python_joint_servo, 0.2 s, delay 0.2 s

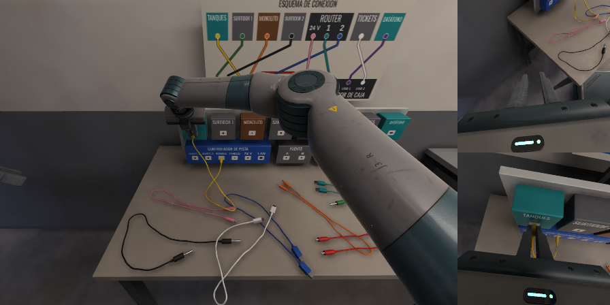R joints 104 -9 -107 59 79 -68 72, 802 142 201, 56 0 -83, 0 -100 0, 11. L joints 116 96 -98 107 106 -76 -23, 501 555 245, 47 -33 -82, -57 -82 0, 30. Torso joints 648. Base. Head 0 36. Camera 138 1 590, 81 0 -59, 0 -100 0
right.servo_j([1.810, -0.150, -1.869, 1.022, 1.375, -1.188, 1.261])
right.gripper.move(0.011)
left.servo_j([2.019, 1.679, -1.706, 1.864, 1.855, -1.318, -0.399])
left.gripper.move(0.030)
torso.move(0.648)
base.move(0.000, 0.000, 0.000)
head.move(-0.002, 0.628)

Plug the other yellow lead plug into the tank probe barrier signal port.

right.servo_j([1.799, -0.158, -1.870, 0.987, 1.364, -1.171, 1.242])
right.gripper.move(0.000)
left.servo_j([2.017, 1.676, -1.708, 1.860, 1.856, -1.316, -0.400])
